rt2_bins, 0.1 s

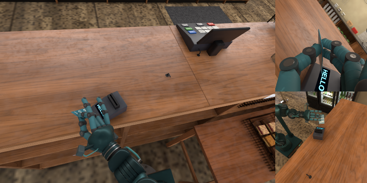R 413 324 120, 85 50 -14, 44 -56 70, 0, tips 0 -8 143, 35 79 144, 12 7 146, -12 6 147, -35 79 144. Camera 212 250 654, 44 -24 -86, -24 -96 15

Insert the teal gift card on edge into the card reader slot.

0 131 116 135 144 135 120 255 128 128 128 128 128 128 128 128 128 128 128 128 128 128 128
